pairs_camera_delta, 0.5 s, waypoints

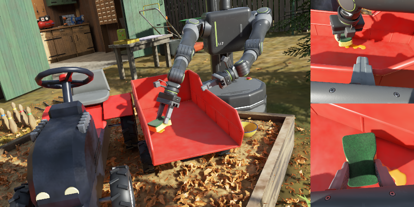R 32 74 1231, -30 95 -1, -59 -18 79, 45. L 236 -75 1310, -89 46 -3, -18 -28 94, 0. Camera 687, -15 -94 -32

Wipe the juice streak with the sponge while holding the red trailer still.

R: position x=+4 y=+16 z=+8 rotation rx=-0.8 ry=-2.8 rz=-0.8 grip=-1 | L: position x=+1 y=+6 z=+3 rotation rx=+0.5 ry=+0.2 rz=-0.5
